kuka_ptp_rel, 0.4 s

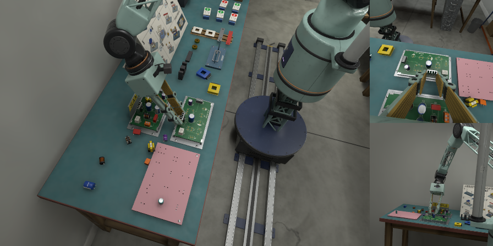R joints -39 57 88 22 62 23, 533 552 52, -53 0 -85, -1 100 1, 33. Torso joints 158. Base. Camera 418 1045 772, 9 -54 -84, -96 -28 7

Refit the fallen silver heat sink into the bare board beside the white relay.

PTP_REL {A1 0.03, A2 0.21, A3 -0.07, A4 0.02, A5 -0.12, A6 -0.08}
GRIP(0.0)
